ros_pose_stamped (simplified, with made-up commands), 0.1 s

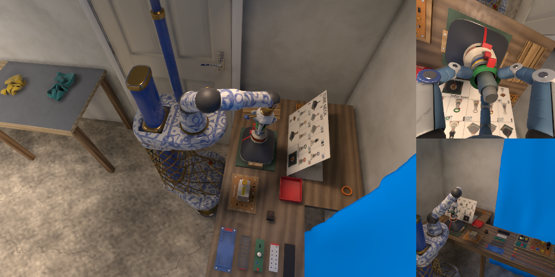R 411 27 245, -11 14 -98, 18 98 12, 45, tips 0 -31 134, 27 15 133, -26 15 133. Base. Camera 390 -774 1366, -17 51 -84, 98 20 -8
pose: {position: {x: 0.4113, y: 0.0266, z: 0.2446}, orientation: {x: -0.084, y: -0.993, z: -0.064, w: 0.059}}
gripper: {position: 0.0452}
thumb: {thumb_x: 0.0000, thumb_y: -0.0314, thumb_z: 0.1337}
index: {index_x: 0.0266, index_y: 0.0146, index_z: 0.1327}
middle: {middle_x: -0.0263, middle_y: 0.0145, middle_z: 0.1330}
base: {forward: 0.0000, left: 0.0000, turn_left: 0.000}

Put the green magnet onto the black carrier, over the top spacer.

pose: {position: {x: 0.4117, y: 0.0266, z: 0.2413}, orientation: {x: -0.084, y: -0.993, z: -0.063, w: 0.047}}
gripper: {position: 0.0306}
thumb: {thumb_x: 0.0000, thumb_y: -0.0272, thumb_z: 0.1326}
index: {index_x: 0.0188, index_y: 0.0086, index_z: 0.1279}
middle: {middle_x: -0.0211, middle_y: 0.0115, middle_z: 0.1308}
